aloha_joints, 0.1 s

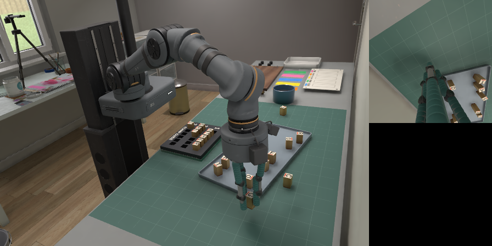R joints 54 -34 58 56 -21 76 34, 624 -302 63, 4 -2 -100, -96 -26 -3, 24. Torso joints 737. Base. Camera 791 -808 546, -48 76 -44, 87 48 -11
[0.944, -0.593, 1.008, 0.970, -0.374, 1.318, 0.587, 0.18, 0.737, 0.000, 0.000, 0.000]

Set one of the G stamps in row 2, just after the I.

[1.086, -0.821, 0.816, 1.261, -0.341, 1.208, 0.677, 0.11, 0.737, 0.000, 0.000, 0.000]
